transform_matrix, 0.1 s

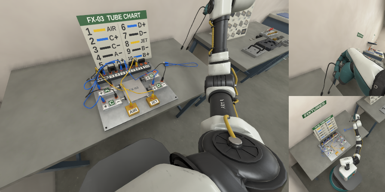R 597 -650 328, 65 -11 -75, 46 -73 51, 0, tips 18 37 106, 20 49 107, 7 45 63, -10 43 56, -22 42 51. Base. Head -27 48. Camera 142 -41 487, 46 -30 -84, -45 -89 7
matrix: 0.598 0.464 0.653 0.597 0.679 -0.727 -0.105 -0.650 0.425 0.506 -0.750 0.328; gripper: 0.000; thumb: 0.018 0.037 0.106; index: 0.020 0.049 0.107; middle: 0.007 0.045 0.063; ring: -0.010 0.043 0.056; little: -0.022 0.042 0.051
base: 0.000 0.000 0.000
head: -0.469 0.838

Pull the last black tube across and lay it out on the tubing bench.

matrix: 0.553 0.368 0.747 0.616 0.598 -0.800 -0.049 -0.644 0.580 0.474 -0.663 0.351; thumb: 0.021 0.059 0.091; index: 0.025 0.029 0.090; little: -0.021 0.041 0.051
base: 0.000 0.000 -0.001
